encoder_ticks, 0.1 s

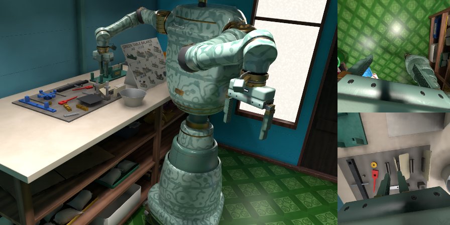R joints 90 107 -106 114 -123 84 -44, 258 -541 115, -3 -2 -100, -48 88 0, 21. L joints 87 2 71 88 47 139 40, 410 554 269, 0 0 -100, 0 -100 0, 110. Torso joints 351. Base. Camera 1044 972 603, -60 -70 -39, -77 63 7
3072,3267,841,3350,652,3002,1546,21,3041,2073,2859,3050,2580,3632,2498,110,351,0,0,2048

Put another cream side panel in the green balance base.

3065,3225,801,3357,647,2946,1611,21,3042,2073,2859,3051,2579,3631,2496,110,351,0,0,2048
